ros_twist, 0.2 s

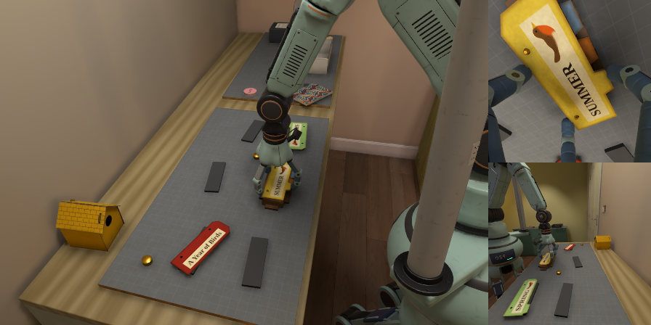R 340 226 47, 2 0 -100, -97 25 -2, 90, tips 0 -56 147, 47 27 147, -44 23 147. Base. Camera -254 610 690, 70 -35 -63, -48 -88 -5

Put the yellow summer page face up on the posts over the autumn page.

twist: {linear: {x: 0.000, y: 0.000, z: -0.035}, angular: {x: 0.00, y: 0.00, z: 0.00}}
gripper: {position: 0.075}
thumb: {thumb_x: 0.000, thumb_y: 0.000, thumb_z: 0.000}
index: {index_x: 0.000, index_y: 0.000, index_z: 0.000}
middle: {middle_x: 0.000, middle_y: 0.000, middle_z: 0.000}
cmd_vel: {linear: {x: 0.000, y: 0.000}, angular: {z: 0.00}}
